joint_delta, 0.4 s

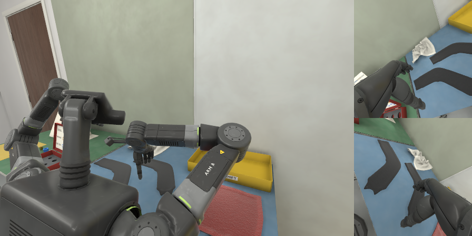R joints 128 22 -79 129 82 -84 79, 372 30 133, 0 0 -100, 86 51 0, 96, tips 15 -9 124, 21 102 125, 4 103 125, -12 103 122, -28 102 103. L joints 132 70 -57 116 97 -113 47, 391 328 277, 0 0 -100, -100 -3 0, 96, tips 15 9 124, 21 -102 125, 4 -103 125, -12 -104 122, -28 -102 103. Torso joints 125. Base. Camera -113 -378 523, 87 42 -27, 42 -91 -3

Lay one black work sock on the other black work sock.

R487501488511480505509461t500522501i500478500m500479500r500479500l500486506 L434439414563382550683462t500479501i500521501m500521500r500521500l500514506 T501
